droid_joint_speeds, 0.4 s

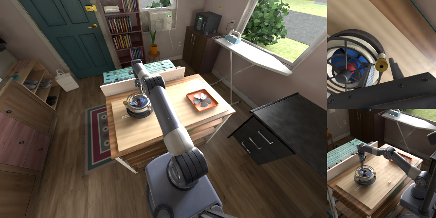R joints -3 76 20 0 84 -55, 736 32 163, 0 0 -100, 85 -53 0, 39. Torso joints 578. Base. Head -22 52. Camera 12 126 796, 57 -23 -79, -37 -93 0

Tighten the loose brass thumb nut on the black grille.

[0.00, 0.00, 0.00, 0.01, -0.01, -2.08, 0.64, 0.000, 0.000, 0.000, 0.000, 0.00, 0.00]
